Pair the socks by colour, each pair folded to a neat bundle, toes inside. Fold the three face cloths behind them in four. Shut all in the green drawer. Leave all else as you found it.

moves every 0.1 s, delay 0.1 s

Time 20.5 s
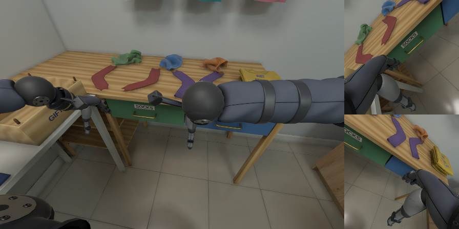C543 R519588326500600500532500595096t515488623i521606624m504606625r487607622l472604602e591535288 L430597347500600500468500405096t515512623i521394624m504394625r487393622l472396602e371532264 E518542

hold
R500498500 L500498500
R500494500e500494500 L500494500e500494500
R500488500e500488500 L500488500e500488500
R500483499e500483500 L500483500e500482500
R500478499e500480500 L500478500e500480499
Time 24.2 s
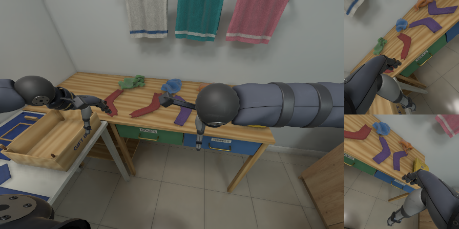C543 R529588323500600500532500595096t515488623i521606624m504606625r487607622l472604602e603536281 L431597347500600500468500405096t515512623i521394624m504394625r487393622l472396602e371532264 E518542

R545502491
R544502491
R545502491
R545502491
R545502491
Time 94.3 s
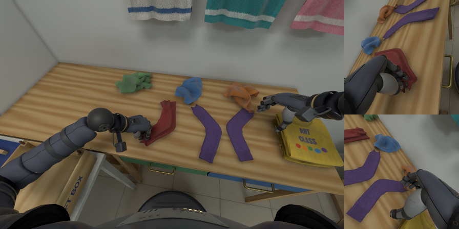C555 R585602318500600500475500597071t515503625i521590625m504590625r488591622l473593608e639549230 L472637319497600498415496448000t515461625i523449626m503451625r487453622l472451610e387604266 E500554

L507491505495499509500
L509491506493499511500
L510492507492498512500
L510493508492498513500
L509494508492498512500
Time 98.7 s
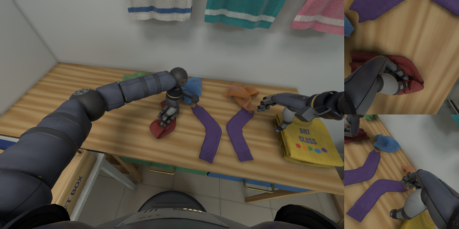C555 R585602318500600500475500597071t515503625i521590625m504590625r488591622l473593608e639549230 L491637335439557445457418462000t514461625i522449626m503451625r487453622l472451610e441580315 E500554

L500498501501499501500t501502499i499492500m501489501r500487500l499488500
L501498501t502509500i501489500m501489500l500487500
L501498501t502511501i500487500m500489501r501493499
L501497502i500494499m500494500r500494500l501494500
L503497504501500499500t500502500i500499499m500498500
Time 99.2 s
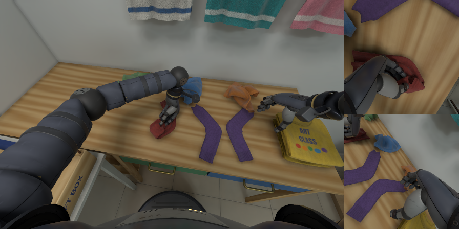C555 R585602318500600500475500597071t515503625i521590625m504590625r488591622l473593608e639549230 L492636336439557445458418461020t516470625i521435626m504436625r488439621l472436610e442579315 E500554

L505497505i500502500
L507497506502499498500
L508497508503498497500i500501500
L507496509503498496500
L506495510504498496500
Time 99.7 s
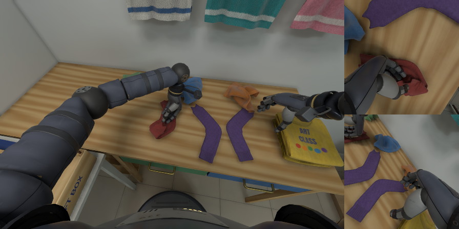C555 R585602318500600500475500597071t515503625i521590625m504590625r488591622l473593608e639549230 L495635340443562446456421457018t515470624i521437625m504436625r487436622l473434610e444578316 E500554

L504493511505497495500
L502491511507496494500
L500489511509495492500
L500487512511495491500
L500486513512494490500
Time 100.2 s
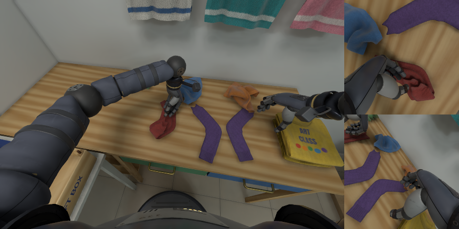C555 R585602318500600500475500597071t515503625i521590625m504590625r488591622l473593608e639549230 L497630346455576452450435443018t515470624i521437625m504436625r487436622l473434610e437576316 E500554

L500486512512494490500
L499487510511494490500
L499488509510494491500
L499492507507496494500
L499495504505498496500
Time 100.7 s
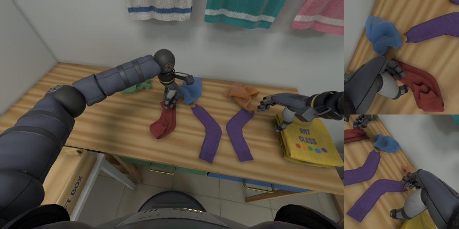C555 R585602318500600500475500597071t515503625i521590625m504590625r488591622l473593608e639549230 L498624352473589464448455427018t515470624i521437625m504436625r487436622l473434610e427576314 E500554

L500498502502499498500
hold
hold
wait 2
L499500501501499500500t500509500i500491500m500491500r500491500l500491500
L499501503502497499500t500512500i500488500m500488500r500490500l500490500
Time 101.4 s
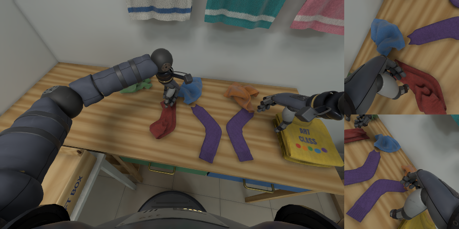C555 R585602318500600500475500597071t515503625i521590625m504590625r488591622l473593608e639549230 L498624353475591466448458426019t515470624i521437625m504436625r487436622l473434610e426576314 E500554

L499502506504495498500r500490500l500490500e495499499
L499503509505494498500
L499504511506492498500
L499505512507490497500
L499506514509490496500
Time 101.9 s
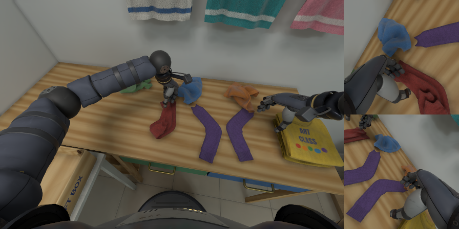C555 R585602318500600500475500597071t515503625i521590625m504590625r488591622l473593608e639549230 L498625357482594471455466417042t515482624i521425625m504424625r487424622l473422610e424577313 E500554

L498506515509489496500
L498506515509489497500
L498506515509489497500
L499506514509489497500
L499505513508489497500
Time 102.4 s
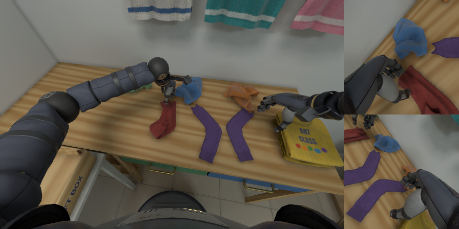C555 R585602318500600500475500597071t515503625i521590625m504590625r488591622l473593608e639549230 L497629366493598484471483406042t515482624i521425625m504424625r487424622l473422610e422580311 E500554

L499504512507491497500
L499504510506493497500
L499504507504495498500
L499502504503497499500
hold
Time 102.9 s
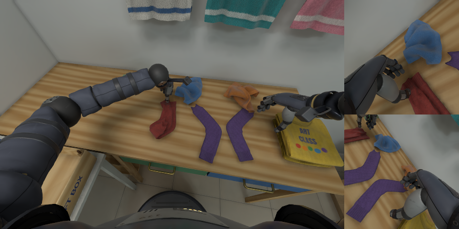C555 R585602318500600500475500597071t515503625i521590625m504590625r488591622l473593608e639549230 L497631371499600494484494401042t515482624i521425625m504424625r487424622l473422610e422583310 E500554

L500500500501499500500
hold
hold
hold
L500503500
L501507500
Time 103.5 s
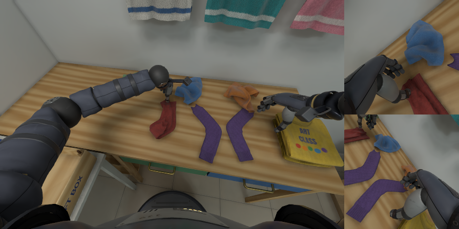C555 R585602318500600500475500597071t515503625i521590625m504590625r488591622l473593608e639549230 L497631371499600495485495401042t515482624i521425625m504424625r487424622l473422610e422583310 E500554

L501512500
L501515499
L500515499499501500500e501503499
L501512500
L500509500
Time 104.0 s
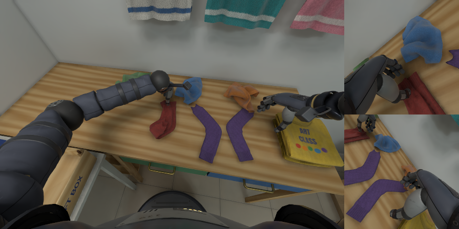C555 R585602318500600500475500597071t515503625i521590625m504590625r488591622l473593608e639549230 L498638371499600494484494401042t515482624i521425625m504424625r487424622l473422610e423586310 E500554

L501507499
hold
L500501500
hold
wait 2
L500501500
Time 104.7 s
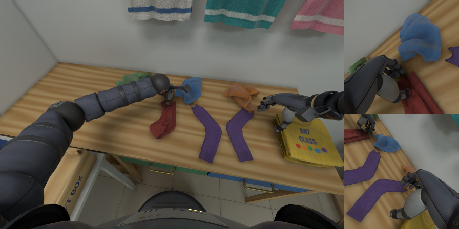C555 R585602318500600500475500597071t515503625i521590625m504590625r488591622l473593608e639549230 L498640371499600494484494401042t515482624i521425625m504424625r487424622l473422610e424587309 E500554

L500503500
L500504499
L500504499
L500503500
L500504500
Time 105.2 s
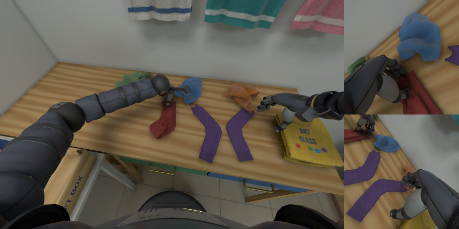C555 R585602318500600500475500597071t515503625i521590625m504590625r488591622l473593608e639549230 L498641371499600495484495401042t515482624i521425625m504424625r487424622l473422610e424587309 E500554

Li500499500
hold
L499504499
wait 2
Lt500496500i500503500m500504500r500504500l500502500
L499504498t500495500i500504500r500505500l500503500
L499504497m500504500r500505500
L499504496t500495500i500504500m500504500r500505500l500503500
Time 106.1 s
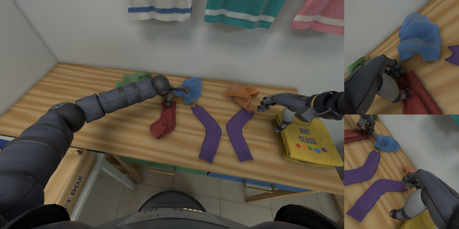C555 R585602318500600500475500597071t515503625i521590625m504590625r488591622l473593608e639549230 L498642371500600495484495401037t515480624i521427625m504428625r487428622l473424610e423587309 E500554

L499504496i500504500m500504500r500505500l500503500
L499504496t500496500i500504500m500504500r500505500l500503500
L498504496t501496500i500504500m500504500r500505500l500504500
L498504496t501496500i500504500m500504500r500505500l500504500
L498504496t501497500i500504500m500504500r500505500l500504500
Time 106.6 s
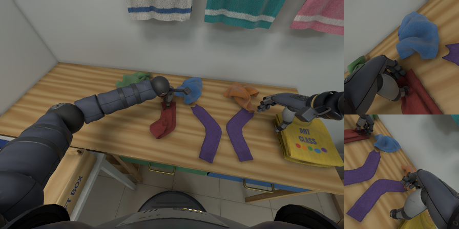C555 R585602318500600500475500597071t515503625i521590625m504590625r488591622l473593608e639549230 L498642369500600495484495401025t515473624i521432625m504434625r487436622l473429610e423588308 E500554

L499504496t500497500i500504500m500504500r500506500l500505500
L499505496t500497500i500504500m500504500r500506500l500506500
L499504496i500504500m500504500r500506500l500506500
L498505496t501498501i500504500m500505500r500506500l500506499
L498505497t500499501i500505500m500505500r500506500l500506499
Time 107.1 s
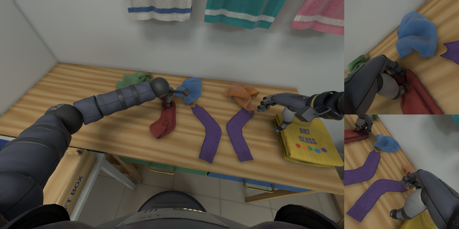C555 R585602318500600500475500597071t515503625i521590625m504590625r488591622l473593608e639549230 L497642368500600495484495401013t515467623i521438625m504440625r487445622l473438610e422588308 E500554

L499504496t500498501i500505500m500505500r500506500l500505500
L499505497t500498501i500505500m500505500r500505500l500504500
Lt500497501i500505500m500505500l500504500
Lt500496501i500505500m500506500l500505500
Lt500495500i500506500m500507499l500504500
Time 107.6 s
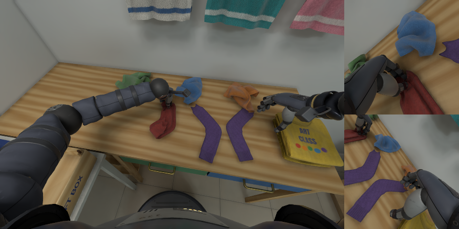C555 R585602318500600500475500597071t515503625i521590625m504590625r488591622l473593608e639549230 L497641367500600495484495401003t515463625i521444626m504446626r487452622l473446609e421588308 E500554

Lt500499500i500507499m500508499l500505500
Lt500497499i500508498m500504498
Lt501483495i499510496m501507496
Lt503471489i498514494m501509495
Lt504464484i498519492m501512494
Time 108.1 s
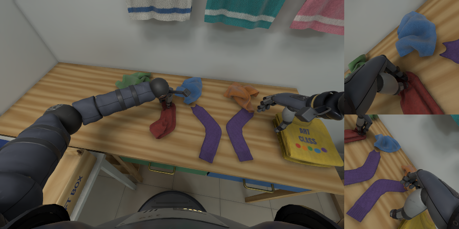C555 R585602318500600500475500597071t515503625i521590625m504590625r488591622l473593608e639549230 L497641367500600495484495401000t515463626i521447626m504448627r487453622l473451609e421588308 E500554

hold
hold
Li500520491
Lt505465484
L499501500500500500500
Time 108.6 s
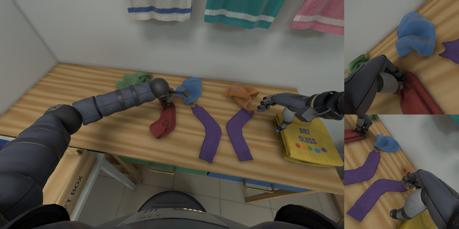C555 R585602318500600500475500597071t515503625i521590625m504590625r488591622l473593608e639549230 L497641367500600495484495401000t514461625i522447626m502448627r487453622l473451609e421588308 E500554

L499500499
L499499498501500501500i495518492
L499494496502501501500
L499488495503502500500
L499485495503502499500
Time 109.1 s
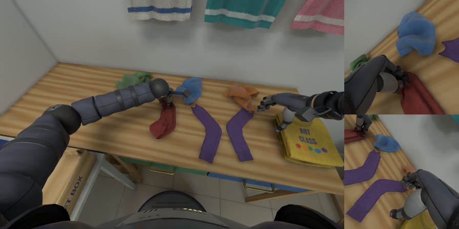C555 R585602318500600500475500597071t515503625i521590625m504590625r488591622l473593608e639549230 L497639365499600496483496401000t514458625i525449626m502448627r487453622l473451609e419588307 E500554

L499485494504502499500
L499485492506503499500
L499485489507504499500
L498485486509505498500
L497486485510506497500
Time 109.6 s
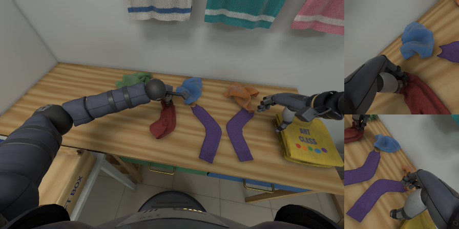C555 R585602318500600500475500597071t515503625i521590625m504590625r488591622l473593608e639549230 L497631361501600507478507403000t514458625i525449626m502448627r487453622l473451609e413587305 E500554

L497488484510506497500
L497490484509506498500m503513493
L496492483508507498500e481498490
L495494483507507497500
L495495483507507497500
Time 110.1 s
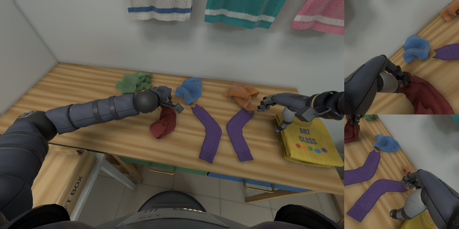C555 R585602318500600500475500597071t515503625i521590625m504590625r488591622l473593608e639549230 L495625353508597524467525409000t516458625i525448626m508447628r487453622l473451609e403587299 E500554

L495496484506506497500m497514493
L496497488505505498500
L498498492503503499500
hold
hold
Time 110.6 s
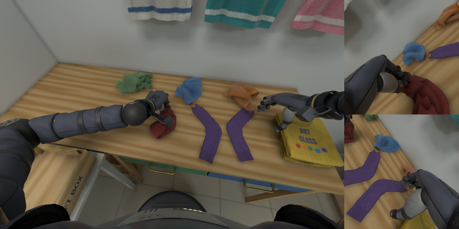C555 R585602318500600500475500597071t515503625i521590625m504590625r488591622l473593608e639549230 L493623347514594531461534414000t515457624i525449626m503447628r487453622l473451609e397588295 E500554

hold
hold
L498501497501502499500
L496501492503504498500
L493503487505506497500
